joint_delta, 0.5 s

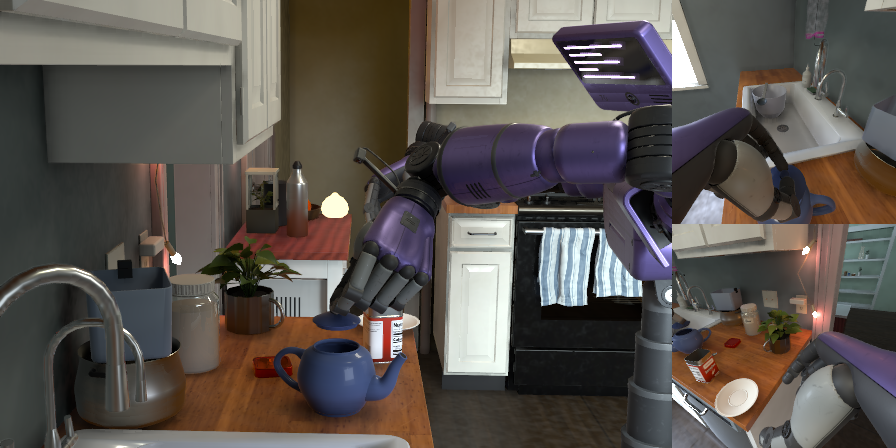R joints 78 37 -58 117 -106 66 -112, 675 7 194, -21 58 -79, 94 34 0, 62, tips 26 21 217, 26 143 220, 11 76 130, -17 70 116, -37 68 104. L joints -30 114 36 119 -120 94 -24, 728 710 180, 55 10 -83, 18 -98 0, 3, tips 29 -60 196, 31 -100 198, 12 -79 109, -18 -75 98, -39 -73 89. Torso joints 403. Camera 495 2158 608, 16 -97 -18, -99 -16 1

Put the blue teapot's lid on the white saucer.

R500501500501500500500499t500500500m499500500r500500500l500501499 L506544535579534485513497t501492497i501508496m500500500r500499499l501500500
